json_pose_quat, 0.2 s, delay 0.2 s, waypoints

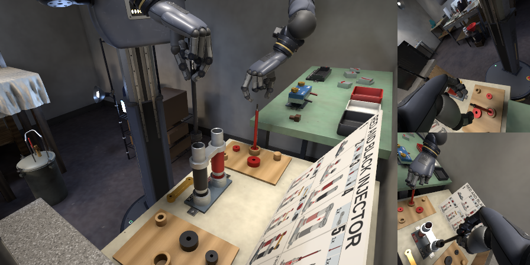R 462 -36 358, 0 0 -100, 64 77 0, 2, tips 15 37 125, 24 53 126, 6 53 126, -10 41 61, -21 40 55. L 368 239 223, 0 0 -100, 34 94 0, 40, tips 15 -19 124, 23 -74 125, 6 -74 125, -10 -40 66, -22 -39 60. Base. Camera 883 -253 475, -78 41 -47, 49 87 -6
{"right": {"position": [0.462, -0.036, 0.358], "rotation": [0.001, -0.340, -0.940, 0.001], "gripper": 0.002, "thumb": [0.015, 0.037, 0.125], "index": [0.024, 0.053, 0.126], "middle": [0.006, 0.053, 0.126], "ring": [-0.010, 0.041, 0.061], "little": [-0.021, 0.040, 0.055]}, "left": {"position": [0.368, 0.239, 0.223], "rotation": [0.000, -0.175, -0.985, -0.001], "gripper": 0.040, "thumb": [0.015, -0.019, 0.124], "index": [0.023, -0.074, 0.125], "middle": [0.006, -0.074, 0.125], "ring": [-0.010, -0.040, 0.066], "little": [-0.022, -0.039, 0.060]}, "base": [0.000, 0.000, 0.000]}

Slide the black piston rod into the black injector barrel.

{"right": {"position": [0.462, -0.035, 0.357], "gripper": 0.001, "thumb": [0.015, 0.042, 0.123], "index": [0.023, 0.050, 0.125], "middle": [0.006, 0.051, 0.124], "little": [-0.021, 0.040, 0.056]}, "left": {"position": [0.367, 0.239, 0.212], "gripper": 0.031, "thumb": [0.015, -0.024, 0.124], "index": [0.023, -0.070, 0.125], "middle": [0.006, -0.069, 0.125], "ring": [-0.010, -0.040, 0.065], "little": [-0.021, -0.039, 0.060]}}
